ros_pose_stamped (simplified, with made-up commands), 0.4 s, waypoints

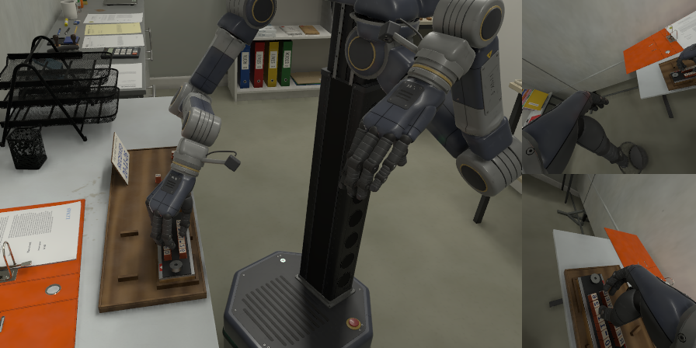R 483 84 825, 1 1 -100, 94 34 1, 27, tips 15 26 124, 24 69 125, 6 68 125, -10 41 64, -22 40 57. L 322 429 1111, 0 0 -100, -100 0 0, 96, tips 15 12 123, 21 -106 124, 4 -106 125, -13 -107 122, -28 -104 102. Base. Camera 810 773 1461, -53 -66 -54, -79 61 4
right_pose: {position: {x: 0.4835, y: 0.0844, z: 0.8251}, orientation: {x: 0.574, y: 0.819, z: 0.005, w: 0.001}}
right_gripper: {position: 0.0274}
right_thumb: {thumb_x: 0.0149, thumb_y: 0.0258, thumb_z: 0.1244}
right_index: {index_x: 0.0241, index_y: 0.0685, index_z: 0.1251}
right_middle: {middle_x: 0.0063, middle_y: 0.0678, middle_z: 0.1253}
right_ring: {ring_x: -0.0098, ring_y: 0.0410, ring_z: 0.0638}
right_little: {little_x: -0.0218, little_y: 0.0396, little_z: 0.0572}
left_pose: {position: {x: 0.3218, y: 0.4295, z: 1.1111}, orientation: {x: 0.707, y: -0.707, z: 0.000, w: 0.002}}
left_gripper: {position: 0.0960}
left_thumb: {thumb_x: 0.0150, thumb_y: 0.0120, thumb_z: 0.1231}
left_index: {index_x: 0.0211, index_y: -0.1057, index_z: 0.1242}
left_middle: {middle_x: 0.0040, middle_y: -0.1062, middle_z: 0.1253}
left_ring: {ring_x: -0.0125, ring_y: -0.1069, ring_z: 0.1215}
left_little: {little_x: -0.0281, little_y: -0.1044, little_z: 0.1022}
base: {forward: 0.0000, left: 0.0000, turn_left: 0.000}

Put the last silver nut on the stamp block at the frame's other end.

right_pose: {position: {x: 0.4302, y: -0.0170, z: 0.8253}, orientation: {x: 0.786, y: 0.618, z: 0.001, w: -0.002}}
right_thumb: {thumb_x: 0.0150, thumb_y: 0.0258, thumb_z: 0.1244}
right_index: {index_x: 0.0241, index_y: 0.0681, index_z: 0.1252}
right_middle: {middle_x: 0.0063, middle_y: 0.0684, middle_z: 0.1248}
right_ring: {ring_x: -0.0098, ring_y: 0.0401, ring_z: 0.0659}
right_little: {little_x: -0.0217, little_y: 0.0395, little_z: 0.0596}
left_pose: {position: {x: 0.3215, y: 0.4293, z: 1.1113}, orientation: {x: 0.707, y: -0.707, z: 0.000, w: 0.002}}
